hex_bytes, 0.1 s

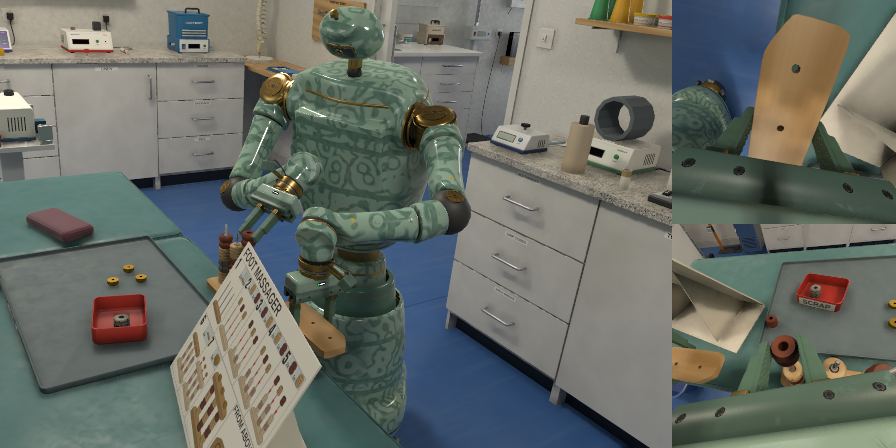R -146 568 1326, -53 57 -63, -78 -2 63, 32. L 5 673 1121, 0 100 0, -83 0 -55, 68. Base. Camera 1463, 3 37 93, 100 -8 0

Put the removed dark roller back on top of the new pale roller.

7BA7FD8327FF7F3802C2C8008008008008008006D6800800800
